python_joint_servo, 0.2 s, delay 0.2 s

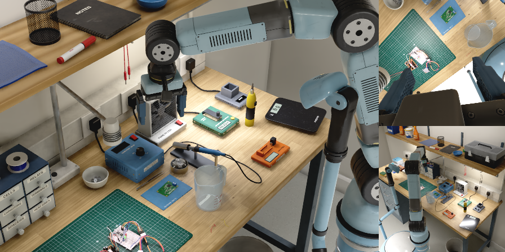R joints -87 13 0 88 -5 77 74, 214 602 353, 9 2 -100, 24 -97 0, 94. Camera -1063 667 1278, 79 -9 -60, -10 -100 1
arm.servo_j([-1.515, 0.234, 0.001, 1.542, -0.096, 1.339, 1.290])
arm.gripper.move(0.094)

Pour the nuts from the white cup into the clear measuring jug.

arm.servo_j([-1.444, 0.281, 0.002, 1.647, -0.213, 1.086, 1.025])
